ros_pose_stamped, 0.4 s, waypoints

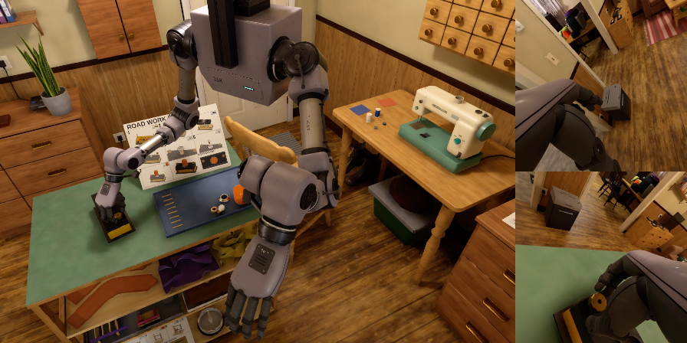R 437 -345 98, -1 -2 -100, 97 22 -1, 38, tips 15 20 124, 23 73 126, 5 73 125, -11 40 66, -27 38 60. L 592 424 470, 0 0 -100, -100 0 0, 96, tips 15 12 123, 26 -105 124, 5 -106 125, -16 -106 122, -40 -102 103. Base. Camera 840 642 1050, -61 -46 -65, -57 82 -5
right_pose: {position: {x: 0.4366, y: -0.3453, z: 0.0979}, orientation: {x: 0.623, y: 0.782, z: -0.009, w: 0.002}}
right_gripper: {position: 0.0379}
right_thumb: {thumb_x: 0.0146, thumb_y: 0.0204, thumb_z: 0.1241}
right_index: {index_x: 0.0228, index_y: 0.0731, index_z: 0.1256}
right_middle: {middle_x: 0.0050, middle_y: 0.0734, middle_z: 0.1248}
right_ring: {ring_x: -0.0113, ring_y: 0.0401, ring_z: 0.0658}
right_little: {little_x: -0.0271, little_y: 0.0377, little_z: 0.0595}
left_pose: {position: {x: 0.5920, y: 0.4244, z: 0.4698}, orientation: {x: 0.707, y: -0.707, z: 0.000, w: 0.000}}
left_gripper: {position: 0.0960}
left_thumb: {thumb_x: 0.0150, thumb_y: 0.0120, thumb_z: 0.1231}
left_index: {index_x: 0.0259, index_y: -0.1054, index_z: 0.1244}
left_middle: {middle_x: 0.0050, middle_y: -0.1062, middle_z: 0.1253}
left_ring: {ring_x: -0.0161, ring_y: -0.1063, ring_z: 0.1217}
left_little: {little_x: -0.0397, little_y: -0.1020, little_z: 0.1032}
base: {forward: 0.0000, left: 0.0000, turn_left: 0.000}

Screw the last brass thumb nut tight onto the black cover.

right_pose: {position: {x: 0.4378, y: -0.3456, z: 0.0992}, orientation: {x: 0.243, y: 0.970, z: -0.002, w: -0.002}}
right_gripper: {position: 0.0255}
right_thumb: {thumb_x: 0.0156, thumb_y: 0.0315, thumb_z: 0.1223}
right_index: {index_x: 0.0218, index_y: 0.0658, index_z: 0.1246}
right_middle: {middle_x: 0.0050, middle_y: 0.0683, middle_z: 0.1240}
right_ring: {ring_x: -0.0115, ring_y: 0.0400, ring_z: 0.0651}
right_little: {little_x: -0.0272, little_y: 0.0379, little_z: 0.0591}
left_pose: {position: {x: 0.5922, y: 0.4245, z: 0.4700}, orientation: {x: 0.707, y: -0.707, z: 0.000, w: 0.000}}
